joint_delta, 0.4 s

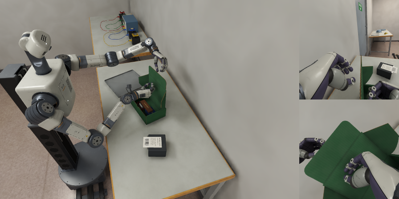R joints 32 -1 -43 89 -23 -31 131, 653 139 1018, 45 89 0, 89 -45 0, 6, tips 15 36 124, 23 57 126, 6 57 125, -10 40 66, -22 39 60. L joints 75 25 -32 48 98 -77 -22, 719 154 1130, -11 -61 -78, -72 59 -36, 16, tips 15 -31 125, 21 -62 125, 4 -62 125, -13 -63 122, -28 -65 109. Torso joints 682. Base. Camera 538 -845 1807, 8 72 -69, 99 -11 0

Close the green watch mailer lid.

R508492503482498506499501t500500500i500500500m500500500r500500500l500500500 L486509502532500505517500t500500500i500499500m500500501r500499500l500499500 B500500500
